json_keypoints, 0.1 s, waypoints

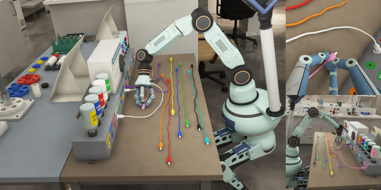R 539 -7 24, 24 52 -82, 96 1 29, 17, tips 0 -19 146, -10 -6 127, -17 10 147. Base. Camera 819 1266 767, -19 -86 -47, -96 26 -9
{"arm": {"points": [510.2, -68.7, 122.4, 521.4, -6.7, 18.6, 557.0, -6.4, 29.3], "thumb": [0.0, -19.0, 146.4], "index": [-10.0, -5.6, 126.8], "middle": [-16.6, 9.8, 146.7]}, "base": [0.0, 0.0, 0.000]}

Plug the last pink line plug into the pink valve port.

{"arm": {"points": [510.1, -68.9, 122.6, 523.0, -7.0, 19.3, 555.2, -6.7, 28.9], "thumb": [0.0, -13.5, 146.3], "index": [-10.5, -5.4, 126.8], "middle": [-11.0, 6.3, 146.2]}, "base": [0.4, -0.2, 0.001]}
